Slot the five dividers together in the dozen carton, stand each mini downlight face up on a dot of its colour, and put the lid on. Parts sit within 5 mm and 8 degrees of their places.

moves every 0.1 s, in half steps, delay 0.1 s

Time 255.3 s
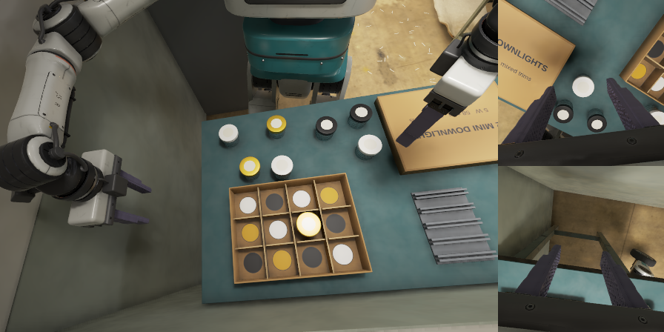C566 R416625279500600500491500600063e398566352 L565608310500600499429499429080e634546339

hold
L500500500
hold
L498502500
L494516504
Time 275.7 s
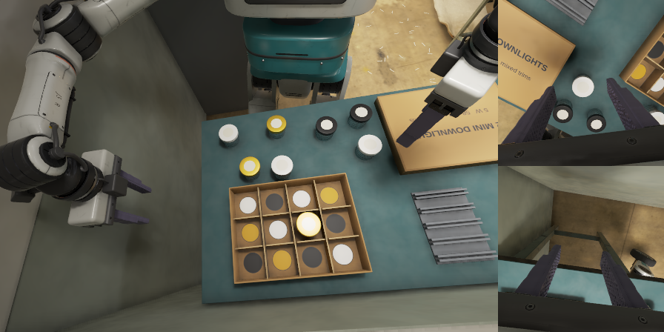C566 R416625279500600500491500600063e398566352 L565608310499600500430499429080e634546339

hold
L500500500
hold
L500504502
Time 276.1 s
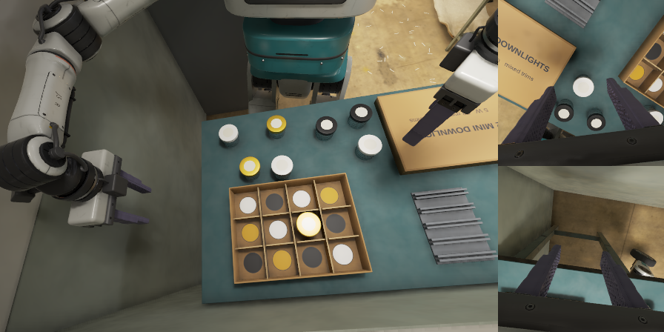C566 R416625279500600500491500600063e398566352 L566606309500600500430500429080e634545339

L494516506
L488532512
L480552520
L472570526e490502482
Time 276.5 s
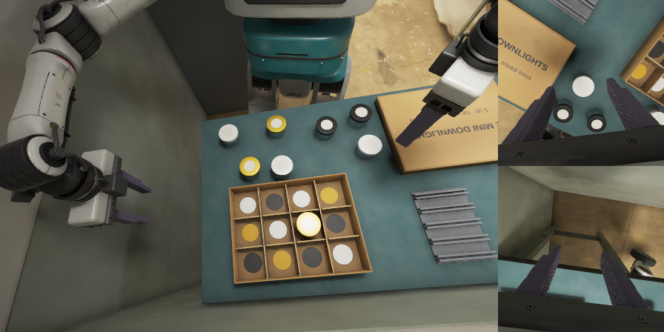C566 R416625279500600500491500600063e398566352 L564611311500600500430500428080e634546339

L469586531e482502474
L467592533e477508466
L472586526e475514464
L480572518e477516468
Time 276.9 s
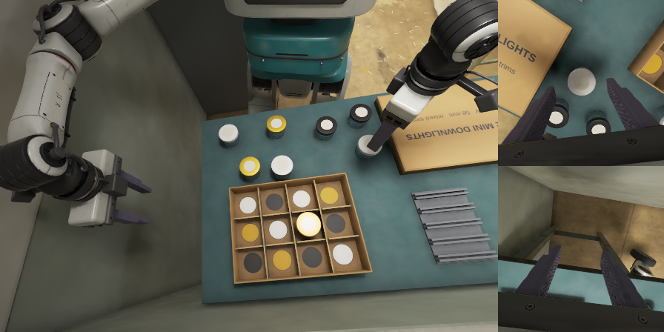C566 R416625279500600500491500600063e398566352 L557630318501600500430500429080e630547333

L490556512e488516480
L496538506e492512488
L498520502
hold
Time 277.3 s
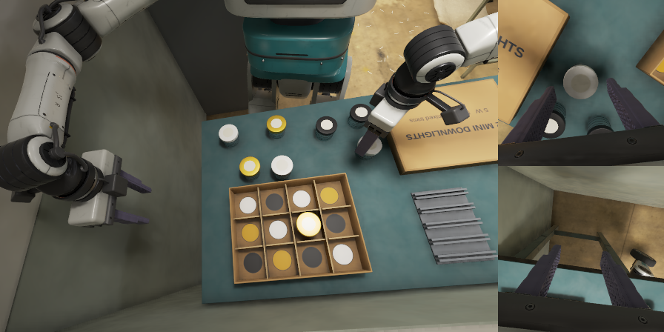C566 R416625279500600500491500600063e398566351 L555640320500600500430500429080e626550327

hold
hold
L506484494
L510466490
L516446484
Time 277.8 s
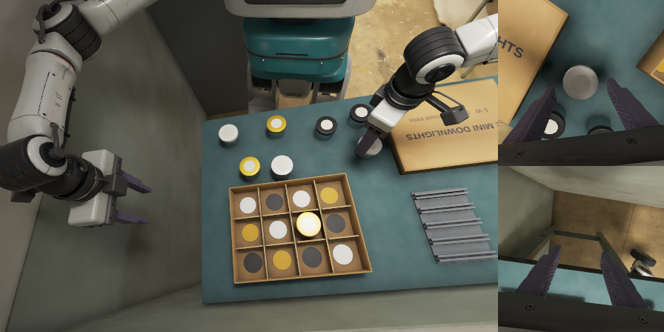C566 R416625279500600500491500600063e398566352 L555640320500600500430500429080e627550328

L522430478
L528414474
L530406471e519484534
L528412474e512482526
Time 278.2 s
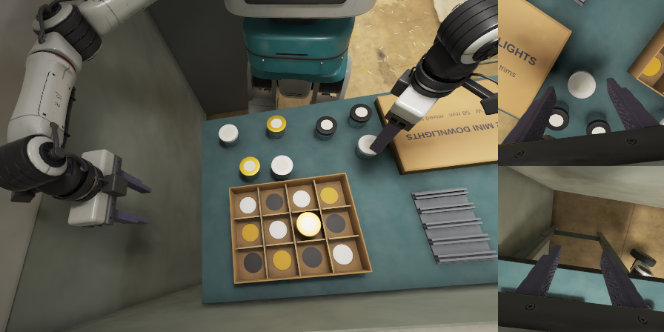C566 R416625279500600500491500600063e398566352 L560625315500600500430499428080e632548335

L524426478e504484516
L516446482
L512464488
L506480494
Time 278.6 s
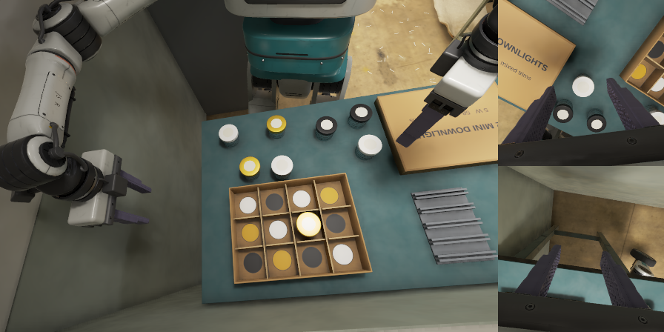C566 R416625279500600500491500600063e398566352 L565608310499600500430500429080e634545340

hold
hold
hold
hold
L494516506
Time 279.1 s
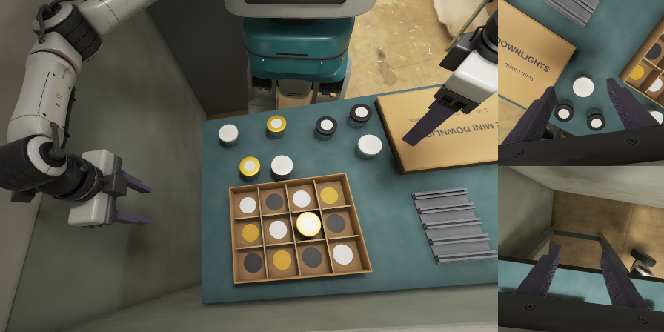C566 R416625279500600500491500600063e398566352 L565606309500600500430500429080e634545340

L488534512
L480554520
L472570526
L469584531e484504474
